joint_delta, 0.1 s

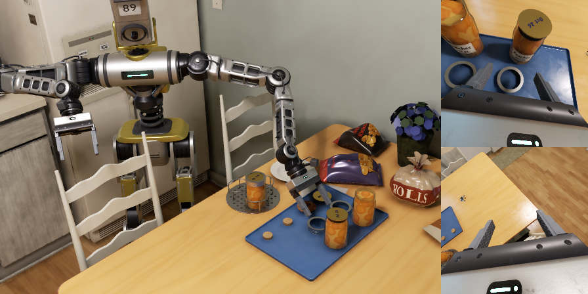R joints 108 44 -97 111 -113 62 58, 542 -118 388, 67 21 -71, 30 -95 0, 89. L joints 43 79 -79 81 23 -32 -89, 450 617 92, 56 46 -69, 63 -78 -1, 88. Torso joints 474. Base. Camera 1858 373 1148, -87 -4 -50, -2 100 -6

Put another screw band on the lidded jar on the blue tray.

L472487496481462532537500 B500500500
